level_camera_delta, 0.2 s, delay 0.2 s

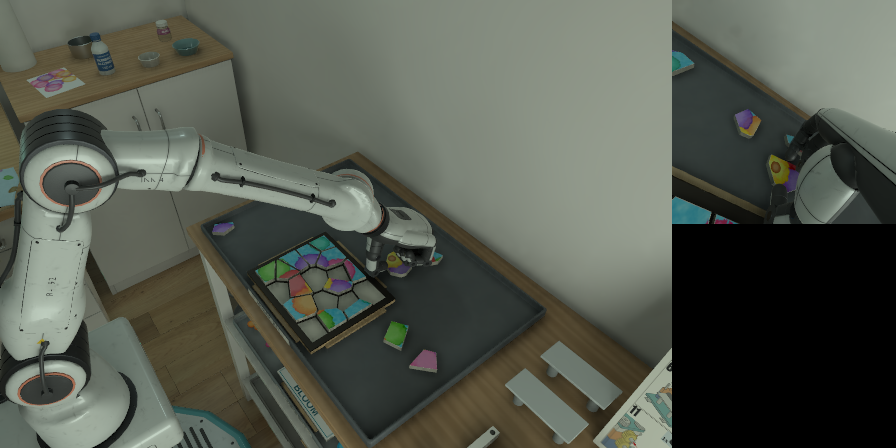R 104 793 729, 0 100 0, 85 0 52, 24, tips 24 34 155, 24 99 156, 9 62 106, -14 57 94, -30 56 84. Base. Camera 807, -2 68 74, 100 3 0

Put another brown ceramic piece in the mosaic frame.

R500503500500500500493t500506498i500495498m500500496r500500497l501500498 B500500500
